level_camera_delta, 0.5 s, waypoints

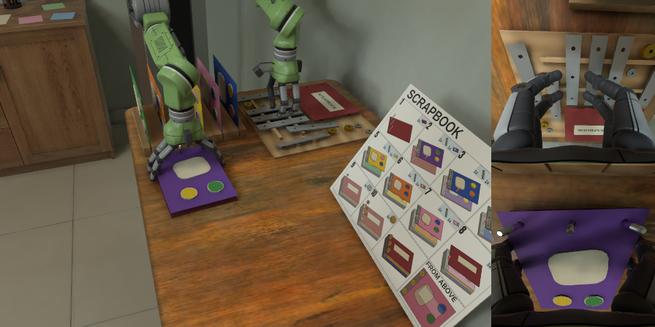R -152 646 860, -1 100 -1, 93 2 38, 126, tips 18 -88 137, 18 90 136, -18 90 136, -18 -89 136. L 104 580 1063, 0 100 0, -34 0 94, 33, tips 18 24 147, 18 -25 147, -18 -24 146, -18 25 147. Base. Camera 654, 0 59 81, 100 0 0

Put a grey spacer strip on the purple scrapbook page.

R500500500t500488491i500510495m500510494r500490493 L500500500500500500499t500500500i500500500m500500500r500500500 B500500500
